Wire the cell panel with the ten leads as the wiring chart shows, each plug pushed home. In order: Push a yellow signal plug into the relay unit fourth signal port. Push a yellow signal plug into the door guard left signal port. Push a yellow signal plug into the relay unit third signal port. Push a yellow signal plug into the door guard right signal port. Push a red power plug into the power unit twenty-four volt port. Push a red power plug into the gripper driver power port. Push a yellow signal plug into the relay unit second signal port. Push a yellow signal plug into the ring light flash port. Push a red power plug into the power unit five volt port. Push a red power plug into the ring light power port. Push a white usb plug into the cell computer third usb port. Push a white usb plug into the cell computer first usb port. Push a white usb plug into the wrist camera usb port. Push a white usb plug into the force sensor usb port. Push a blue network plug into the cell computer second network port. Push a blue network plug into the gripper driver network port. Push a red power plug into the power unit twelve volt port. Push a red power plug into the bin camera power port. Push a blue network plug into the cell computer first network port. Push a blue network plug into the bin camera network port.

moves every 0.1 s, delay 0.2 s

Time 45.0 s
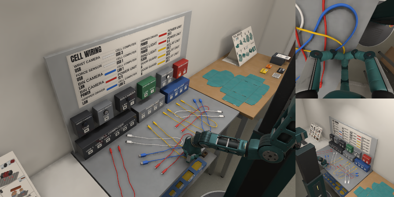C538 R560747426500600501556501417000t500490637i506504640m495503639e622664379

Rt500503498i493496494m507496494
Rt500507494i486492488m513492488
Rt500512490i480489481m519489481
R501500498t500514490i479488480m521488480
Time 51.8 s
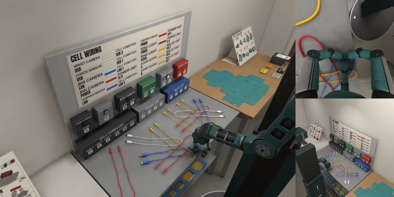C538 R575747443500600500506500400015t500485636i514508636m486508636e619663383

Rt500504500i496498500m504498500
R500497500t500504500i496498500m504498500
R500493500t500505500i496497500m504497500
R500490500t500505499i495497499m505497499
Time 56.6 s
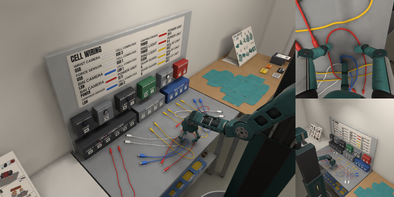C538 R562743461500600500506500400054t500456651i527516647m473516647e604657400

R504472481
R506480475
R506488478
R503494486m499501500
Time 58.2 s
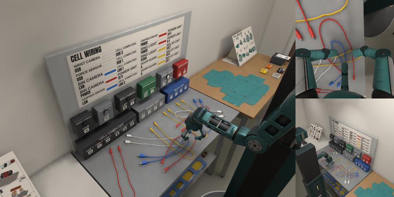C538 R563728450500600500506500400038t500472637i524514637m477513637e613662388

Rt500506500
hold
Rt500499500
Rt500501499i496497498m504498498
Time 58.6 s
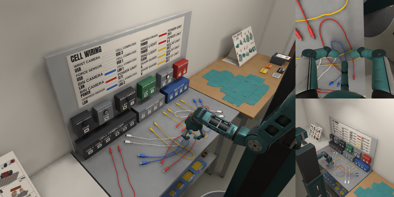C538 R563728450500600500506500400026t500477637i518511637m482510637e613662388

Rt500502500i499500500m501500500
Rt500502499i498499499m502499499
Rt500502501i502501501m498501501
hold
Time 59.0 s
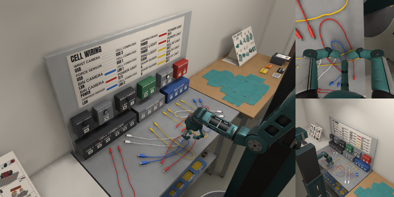C538 R563728450500600500506500400021t500479636i516509636m484509636e613662388

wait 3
R502504493
R504508484500501500500
R506513475500507500500
R507515470500513500500
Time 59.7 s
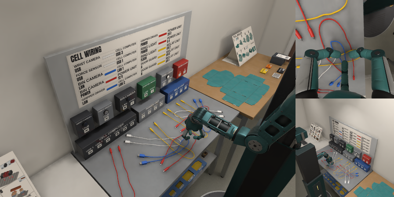C538 R564729449500600500506500400023t500481637i517510637m483510636e613662388

R506513475500510500500
R504509484500504500500
R502505492
hold
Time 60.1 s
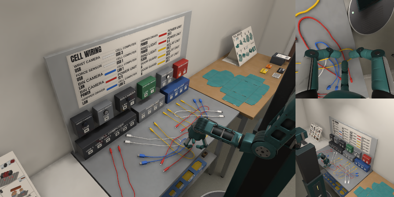C538 R567734438500600500494500400023t500481637i517510637m483510636e617663382

hold
hold
R500506500
R500513500
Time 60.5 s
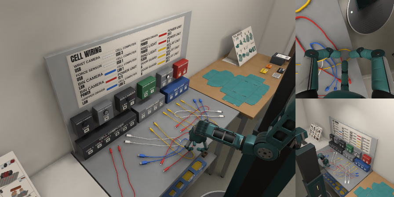C538 R567736436500600500493500400023t500481637i517510637m483510636e618663381

R500517500
R500518500
R500517500
R500514500
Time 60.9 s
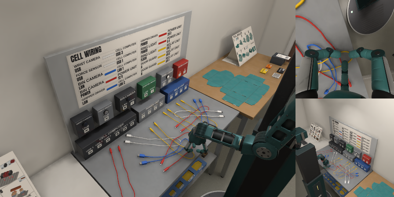C538 R567740436500600500493500400023t500481637i517510637m483510636e617663382

R500510500
R500507500
hold
Rt500499500
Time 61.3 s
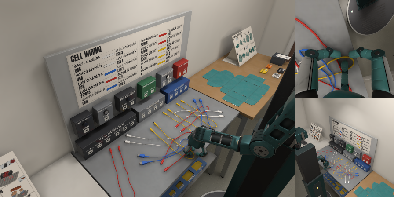C538 R567747436500600500493500400023t500481637i517510637m483510636e615663384

R500501499t500503500i498499500m502499500
Rt500505500i496497500m504497500
hold
Rt500504500i496498500m504498500
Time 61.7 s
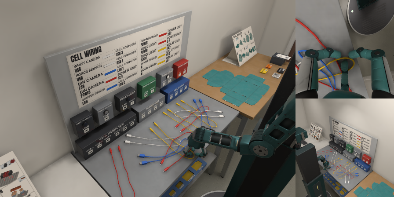C538 R567747436500600500493500400020t500482636i517510636m484509636e615663384

Rt500504500i496498500m504498500
Rt500504500i496498500m504498500
R500500500t500504500i496498500m504498500
R500497500t500504500i496498500m504498500
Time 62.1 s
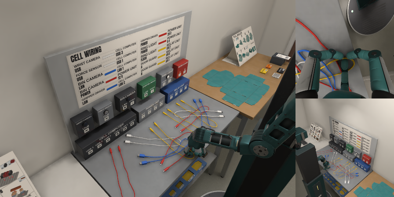C538 R567747436500600500493500400009t500488636i512507636m489507636e615663384

R500493500t500505500i496498500m504498500
R500490500t500505500i495497500m505497500
R500489500t500501499i495497499m506497499
R500483500i494497498m502499498
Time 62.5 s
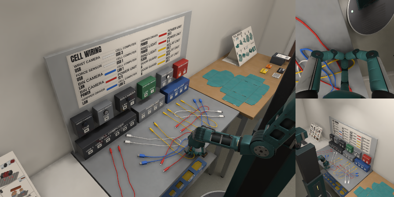C538 R567745436500600500493500400003t500491638i509505638m491505638e616663383

R500478500t500506496i494497495m506496495
R500479500t500511492i488493489m513493489
R500484500t500515489i483490483m518490484
R500491500t500516488i481489482m519489483
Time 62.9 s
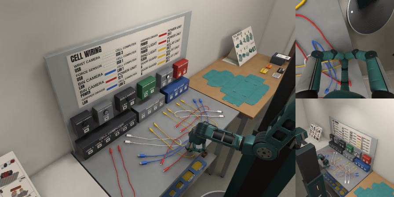C538 R567738436500600500493500400002t500491638i508505639m491505638e618663382

hold
hold
hold
R499493500503500500500
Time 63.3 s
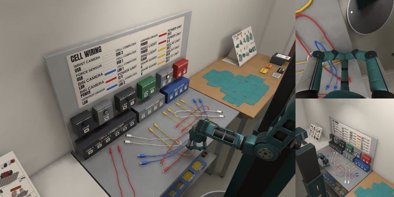C538 R567734436500600500493500400000t500493637i507504638m492504637e619664381

R498484500506500500500
R496472500509500500500
R495463501512500500500
R493457501513500500500
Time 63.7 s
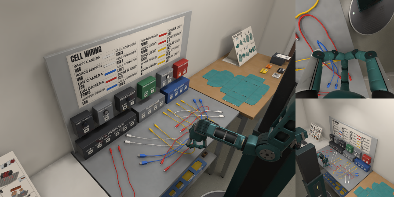C538 R566730436500600506493506400000t500493637i507504638m492504637e620664380

R493455501513500500500
R493455501513500500500
R493456501513500500500
R493455501513500499500
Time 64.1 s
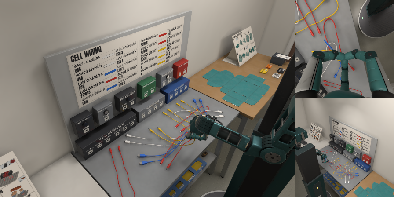C538 R563710437499597526493525404000t500493637i507504638m492504637e622664378

R493455501512501499500
R493455501512501500500
R493455502513500500500
R493455502513500500500
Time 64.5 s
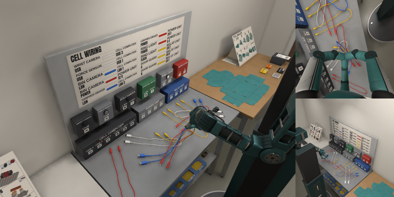C538 R560690438499590544492543410000t500493637i507504638m493504637e621664378

R493455501513500499500
R493455501513500499500
R493456502512500500500
R493456502510500500500
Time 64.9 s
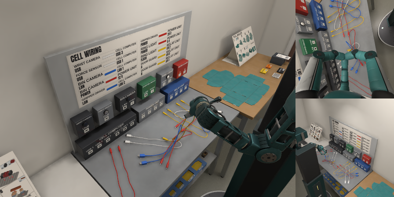C538 R557670439499580561493560421000t500493637i507504638m493504637e616663378

R493455502507500500500
R493454502
R493455503501500500500
R494458503
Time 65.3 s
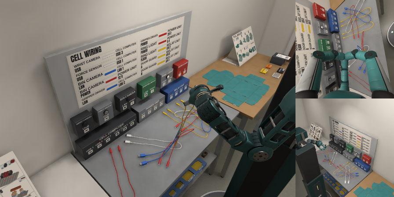C538 R554650440499571570492570429000t500493637i507504638m493504637e607662379

R494461502
R496472501
R498483501
R499492500
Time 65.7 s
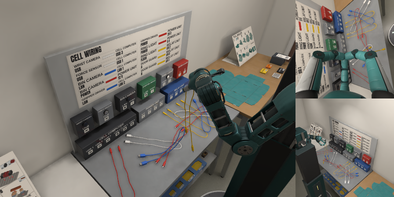C538 R551632441499571570492570429000t500493637i507504638m493504637e592657381

R500497500
hold
hold
hold
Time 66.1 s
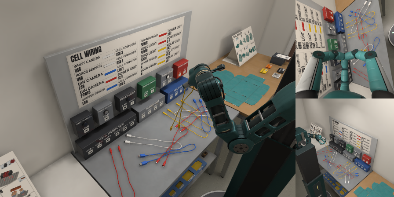C538 R551629441499571571492570429000t500493637i507504638m493504637e588654382

hold
hold
hold
hold
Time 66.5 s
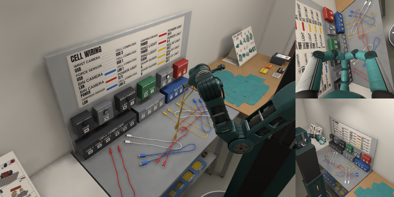C538 R551629441499571571492570429000t500493637i507504638m493504637e588655382

hold
hold
hold
hold
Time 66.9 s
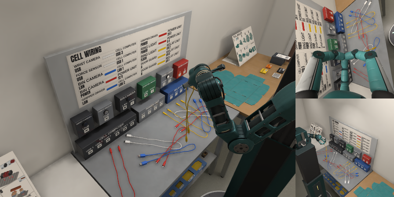C538 R551629441499571571492570429000t500493637i507504638m493504637e588655382

hold
hold
hold
hold
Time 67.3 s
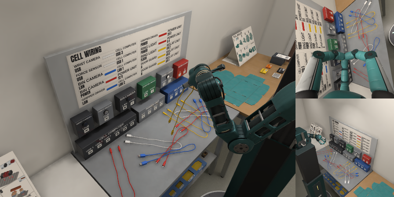C538 R551629441499571571492570429000t500493637i507504638m493504637e588655382

hold
hold
hold
hold
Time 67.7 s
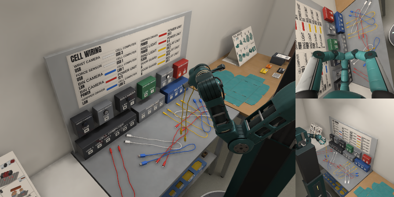C538 R551629441499571571492570429000t500493637i507504638m493504637e588655382

hold
hold
hold
hold
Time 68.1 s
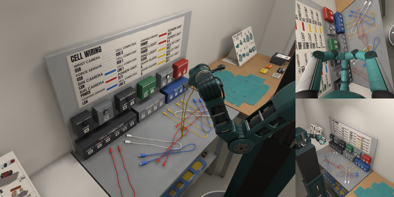C538 R551629441499571571492570429000t500493637i507504638m493504637e588655382

hold
hold
hold
hold
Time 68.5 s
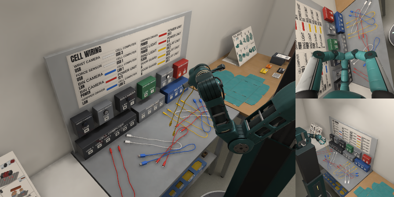C538 R551629441499571571492570429000t500493637i507504638m493504637e588655382

hold
hold
hold
hold
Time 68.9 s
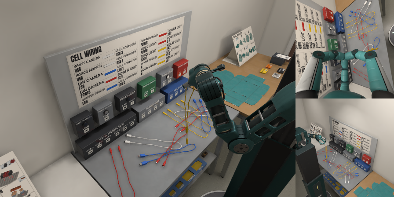C538 R551629441499571571492570429000t500493637i507504638m493504637e588655382

hold
hold
hold
hold
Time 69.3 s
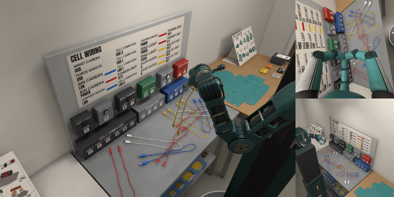C538 R551629441499571571492570429000t500493637i507504638m493504637e588655382

hold
hold
hold
hold
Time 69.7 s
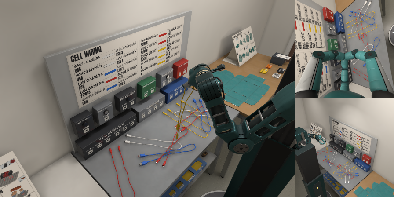C538 R551629441499571571492570429000t500493637i507504638m493504637e588655382

hold
hold
hold
hold
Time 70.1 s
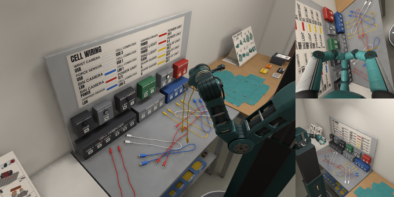C538 R551629441499571571492570429000t500493637i507504638m493504637e588655382

hold
hold
hold
hold
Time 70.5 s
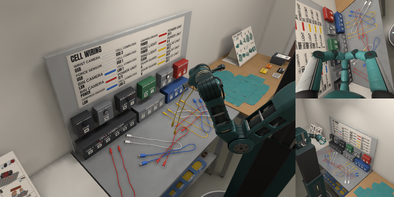C538 R551629441499571571492570429000t500493637i507504638m493504637e588655382

hold
hold
hold
hold
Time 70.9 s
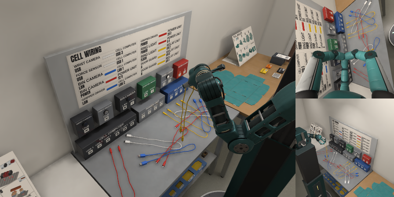C538 R551629441499571571492570429000t500493637i507504638m493504637e588655382

hold
hold
hold
hold
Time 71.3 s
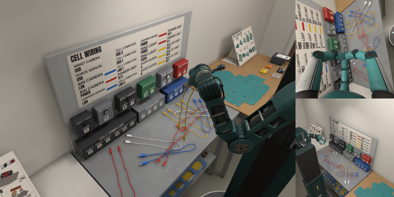C538 R551629441499571571492570429000t500493637i507504638m493504637e588655382

hold
hold
hold
hold
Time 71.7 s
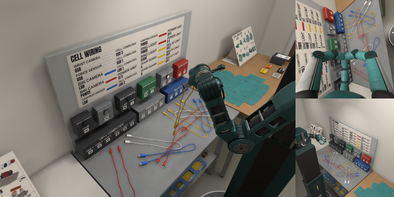C538 R551629441499571571492570429000t500493637i507504638m493504637e588655382

hold
hold
hold
hold
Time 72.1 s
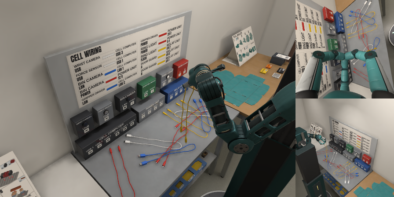C538 R551629441499571571492570429000t500493637i507504638m493504637e588655382

hold
hold
hold
hold
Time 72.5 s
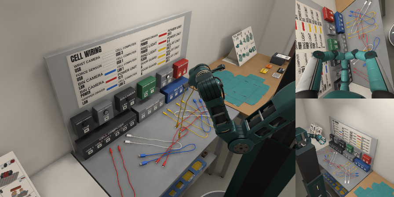C538 R551629441499571571492570429000t500493637i507504638m493504637e588655382

hold
hold
hold
hold
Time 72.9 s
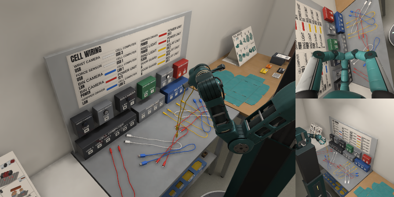C538 R551629441499571571492570429000t500493637i507504638m493504637e588655382

hold
hold
hold
hold
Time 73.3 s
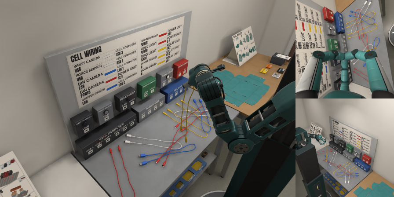C538 R551629441499571571492570429000t500493637i507504638m493504637e588655382

hold
hold
hold
hold
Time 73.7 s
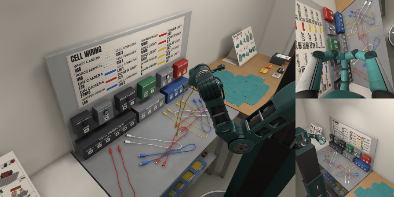C538 R551629441499571571492570429000t500493637i507504638m493504637e588655382

hold
hold
hold
hold
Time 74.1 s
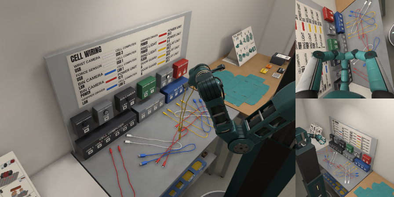C538 R551629441499571571492570429000t500493637i507504638m493504637e588655382

hold
hold
hold
hold
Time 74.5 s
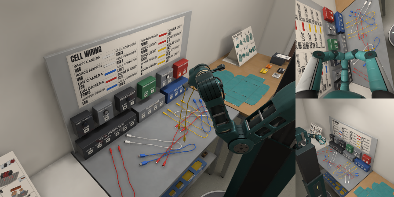C538 R551629441499571571492570429000t500493637i507504638m493504637e588655382

hold
hold
hold
hold
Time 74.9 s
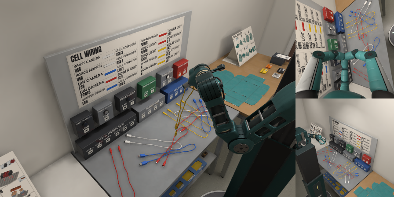C538 R551629441499571571492570429000t500493637i507504638m493504637e588655382

hold
hold
hold
hold
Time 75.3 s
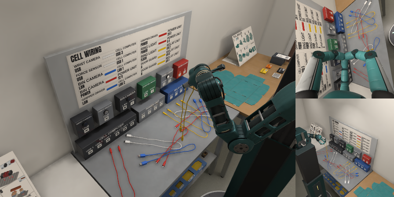C538 R551629441499571571492570429000t500493637i507504638m493504637e588655382

hold
hold
hold
hold
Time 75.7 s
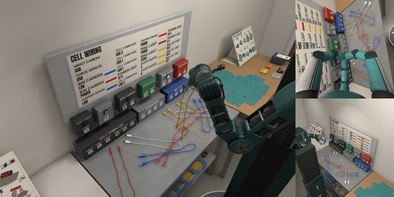C538 R551629441499571571492570429000t500493637i507504638m493504637e588655382

hold
hold
hold
hold
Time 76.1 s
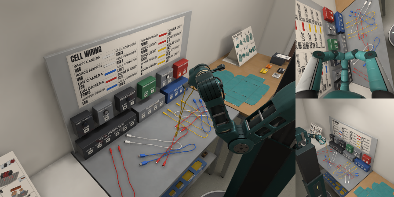C538 R551629441499571571492570429000t500493637i507504638m493504637e588655382

hold
hold
hold
hold
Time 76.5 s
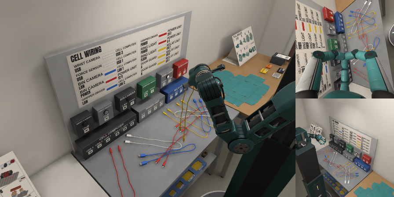C538 R551629441499571571492570429000t500493637i507504638m493504637e588655382

hold
hold
hold
hold
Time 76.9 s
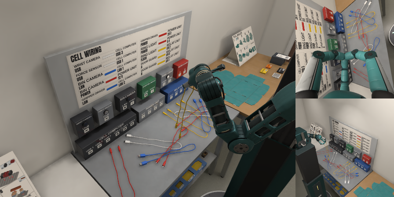C538 R551629441499571571492570429000t500493637i507504638m493504637e588655382

hold
hold
hold
hold
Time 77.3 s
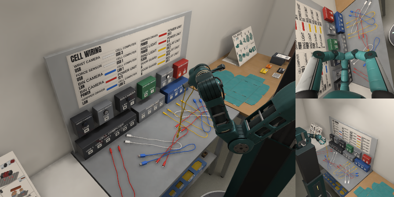C538 R551629441499571571492570429000t500493637i507504638m493504637e588655382

hold
hold
hold
hold
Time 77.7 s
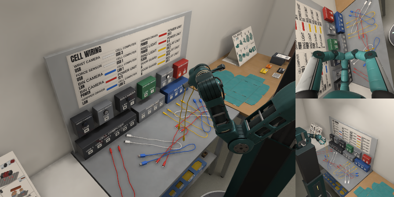C538 R551629441499571571492570429000t500493637i507504638m493504637e588655382

hold
hold
hold
hold
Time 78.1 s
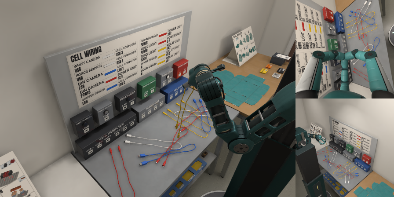C538 R551629441499571571492570429000t500493637i507504638m493504637e588655382

hold
hold
hold
hold
